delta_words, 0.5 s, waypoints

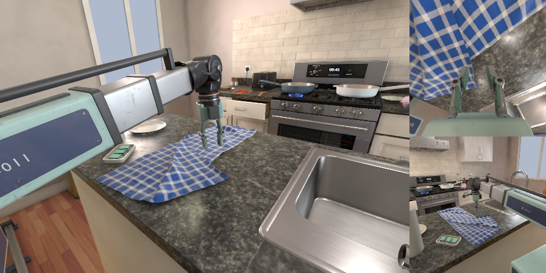R 17 247 569, 6 100 -1, 96 -6 27, 40. Base. Camera 1232, -1 37 93, 100 3 0

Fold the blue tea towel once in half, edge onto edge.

R left 5 near 76 ccw 10 tipleft 4 B500500500
